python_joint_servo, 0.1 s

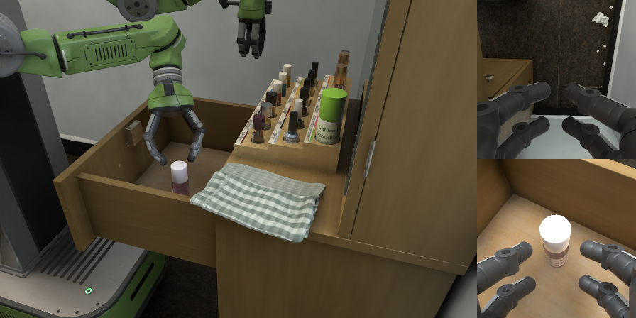R joints -49 -18 56 52 96 127 -31, 417 -49 126, 32 -56 -76, -86 -50 0, 42, tips 19 -29 146, 18 29 146, -18 29 147, -18 -29 146. L joints 25 -4 44 79 74 -164 -40, 451 372 211, 0 0 -100, -1 100 0, 12, tips 18 14 147, 18 -14 146, -18 -14 146, -18 14 147. Torso joints 624. Base. Camera 725 -613 564, -24 78 -57, 95 30 1
right.servo_j([-0.847, -0.319, 0.986, 0.900, 1.680, 2.215, -0.536])
right.gripper.move(0.042)
right.move_thumb(0.019, -0.029, 0.146)
right.move_index(0.018, 0.029, 0.146)
right.move_middle(-0.018, 0.029, 0.147)
right.move_ring(-0.018, -0.029, 0.146)
left.servo_j([0.440, -0.076, 0.768, 1.370, 1.300, -2.863, -0.706])
left.gripper.move(0.012)
left.move_thumb(0.018, 0.014, 0.147)
left.move_index(0.018, -0.014, 0.146)
left.move_middle(-0.018, -0.014, 0.146)
left.move_ring(-0.018, 0.014, 0.147)
torso.move(0.624)
base.move(0.000, 0.000, 0.000)

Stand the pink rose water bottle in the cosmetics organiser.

right.servo_j([-0.824, -0.321, 0.966, 0.913, 1.704, 2.177, -0.523])
right.gripper.move(0.025)
right.move_thumb(0.019, -0.024, 0.145)
right.move_index(0.018, 0.021, 0.144)
right.move_middle(-0.018, 0.020, 0.145)
right.move_ring(-0.018, -0.020, 0.145)
left.gripper.move(0.011)
left.move_middle(-0.018, -0.014, 0.147)
